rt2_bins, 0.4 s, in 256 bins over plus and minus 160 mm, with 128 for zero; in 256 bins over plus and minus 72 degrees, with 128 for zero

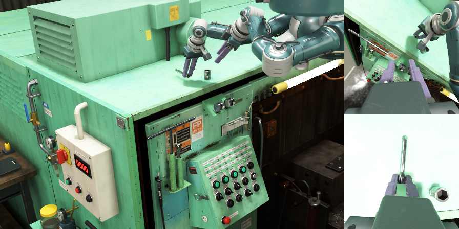R 520 -225 1593, 27 -33 -90, -82 -56 -4, 17. L 387 -10 1731, 47 -53 -71, -22 -85 48, 30. Camera 390 1493 2190, 11 -90 -41, -99 -9 -6

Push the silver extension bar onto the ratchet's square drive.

0 166 117 136 134 99 166 255 128 128 128 128 128 128 159
